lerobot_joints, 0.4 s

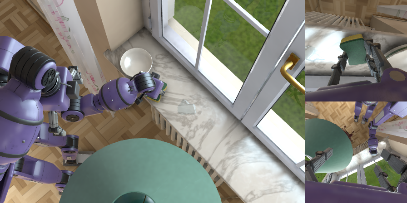R joints 164 56 -98 77 -32 115 -119, 334 -47 1601, 0 0 -100, 0 100 0, 128. L joints 35 -8 23 98 -28 -105 45, 528 276 894, 14 25 -96, -90 43 -2, 52. Torso joints 538. Camera 606 -339 2527, -5 32 -94, 100 5 -4
{"right_j1.pos": 163.7, "right_j2.pos": 56.0, "right_j3.pos": -98.3, "right_j4.pos": 76.8, "right_j5.pos": -31.8, "right_j6.pos": 115.1, "right_j7.pos": -118.9, "right_grip.pos": 100, "left_j1.pos": 35.3, "left_j2.pos": -7.9, "left_j3.pos": 23.1, "left_j4.pos": 98.2, "left_j5.pos": -28.4, "left_j6.pos": -104.7, "left_j7.pos": 44.7, "left_grip.pos": 40, "t1.pos": 537.6}

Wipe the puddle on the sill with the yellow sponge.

{"right_j1.pos": 163.7, "right_j2.pos": 55.9, "right_j3.pos": -98.3, "right_j4.pos": 76.7, "right_j5.pos": -31.9, "right_j6.pos": 115.2, "right_j7.pos": -119.0, "right_grip.pos": 100, "left_j1.pos": 40.4, "left_j2.pos": -4.3, "left_j3.pos": 22.2, "left_j4.pos": 88.7, "left_j5.pos": -22.7, "left_j6.pos": -99.9, "left_j7.pos": 37.5, "left_grip.pos": 39, "t1.pos": 537.5}
